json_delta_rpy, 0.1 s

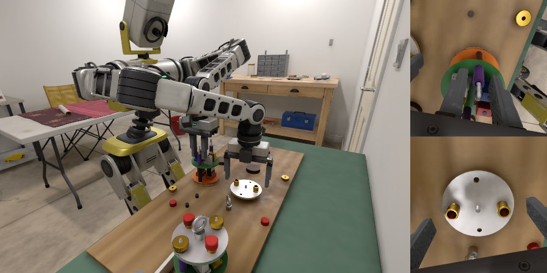R 496 -51 67, 0 0 -100, 98 19 0, 110. L 346 -86 128, 0 0 -100, -100 -4 0, 27. Base. Camera 704 -578 424, -52 77 -36, 83 55 -2

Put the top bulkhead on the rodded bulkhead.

{"right": {"position": {"x": 0.0, "y": -0.1, "z": -9.0}}}
